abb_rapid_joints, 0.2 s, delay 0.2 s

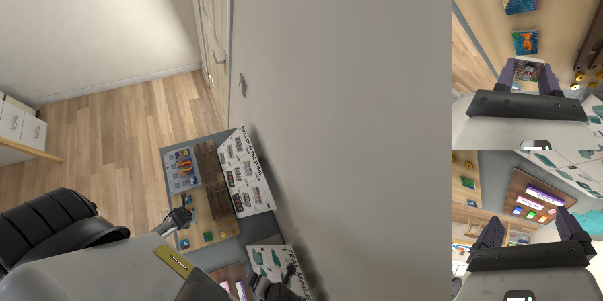R joints -48 -5 0 142 0 -106 1, 74 -211 1077, -20 7 -98, -7 -100 -6, 94. L joints -41 6 -14 107 -6 -66 50, 92 177 894, 0 0 -100, 55 -84 0, 44. Torso joints 671. Base. Camera 206 31 1794, 30 20 -93, 56 -83 0
T_ROB_R: MoveAbsJ [-48.0,-4.6,-0.1,141.8,0.4,-105.8,0.6], vmax, fine, tool0;
T_ROB_R: g_MoveTo 94.0;
T_ROB_L: MoveAbsJ [-40.6,5.6,-14.4,106.9,-5.8,-66.4,50.0], vmax, fine, tool0;
T_ROB_L: g_MoveTo 44.4;
Set_torso [671.1];
Set_base [0.0,0.0,0.0];

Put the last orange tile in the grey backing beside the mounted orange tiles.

T_ROB_R: MoveAbsJ [-48.0,-4.6,-0.1,141.8,0.4,-105.7,0.6], vmax, fine, tool0;
T_ROB_L: MoveAbsJ [-26.8,29.1,-23.7,104.4,13.5,-68.2,16.9], vmax, fine, tool0;
T_ROB_L: g_MoveTo 34.7;
Set_base [-0.1,-0.1,0.0];
